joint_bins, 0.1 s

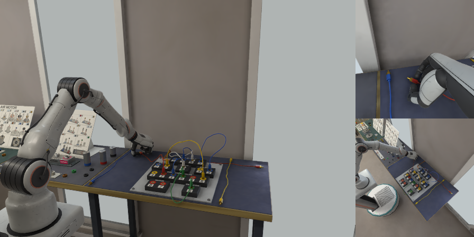R joints 4 40 93 118 -11 -75, 824 -53 849, 24 23 -94, 78 -63 5, 11, tips 24 44 154, 25 90 157, 9 61 105, -14 57 94, -31 55 85. Torso joints 500. Base. Camera -541 -717 1477, 92 28 -26, 29 -96 -2

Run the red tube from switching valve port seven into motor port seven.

128 128 128 130 127 127 17 128 130 127 128 126 127 128 128 128 128 128 128 128 128 128 128 128 128 128
